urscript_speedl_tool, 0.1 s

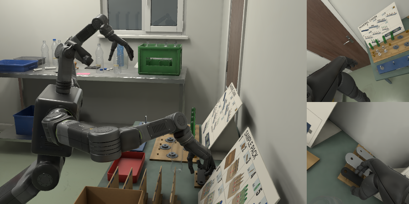R 182 590 1104, -3 100 1, 99 3 -13, 37, tips 15 21 124, 23 73 126, 6 73 125, -10 40 66, -21 39 60. L -178 245 1734, 0 100 0, -99 0 -13, 96, tips 15 12 123, 21 -106 124, 4 -106 125, -13 -107 122, -28 -104 102. Base. Camera 1475, 0 27 96, 100 -1 0

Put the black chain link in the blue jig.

speedl(in_tool([-0.001, -0.019, -0.001, 0.00, 0.00, 0.00]), a=5) # right
rq_move(156) # right
set_thumb([0.000, 0.000, 0.000]) # right
set_index([0.000, 0.000, 0.000]) # right
set_middle([0.000, 0.000, 0.000]) # right
set_ring([0.000, 0.000, 0.000]) # right
set_little([0.000, 0.000, 0.000]) # right
speedl(in_tool([0.000, 0.000, 0.000, 0.00, 0.00, 0.00]), a=5) # left
rq_move(0) # left
set_thumb([0.000, 0.000, 0.000]) # left
set_index([0.000, 0.000, 0.000]) # left
set_middle([0.000, 0.000, 0.000]) # left
set_ring([0.000, 0.000, 0.000]) # left
set_little([0.000, 0.000, 0.000]) # left
set_base([0.000, 0.000, 0.00])
